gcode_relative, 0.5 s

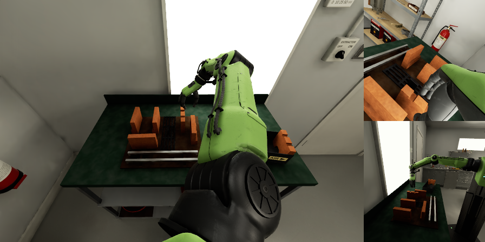R 359 -627 170, -6 5 -100, 73 68 0, 38, tips 15 20 124, 21 73 126, 4 74 126, -13 74 122. Base. Head -60 45. Camera 91 -71 662, 35 -62 -70, -87 -49 0

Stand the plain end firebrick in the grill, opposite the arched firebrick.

G91 G1 X30.1 Y13.8 Z12.5 A1.5 B1.4 C-7.0 S38.8
